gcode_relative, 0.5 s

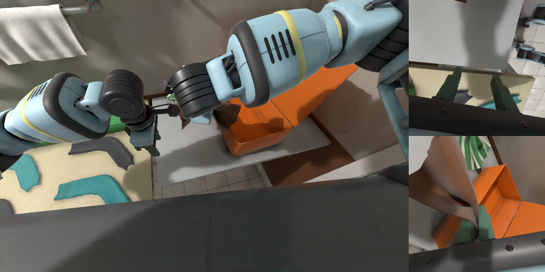R 493 -49 999, 63 -18 -75, 73 -20 66, 8. L 408 127 919, 1 0 -100, -100 -2 -1, 50. Base. Head -6 57. Camera 178 -7 1308, 54 -5 -84, -10 -99 0

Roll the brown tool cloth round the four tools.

T1 G91 G1 X0.0 Y0.0 Z0.0 A0.0 B0.0 C0.0 S6.8
M100 (base) -1.1 -0.9 -1.6
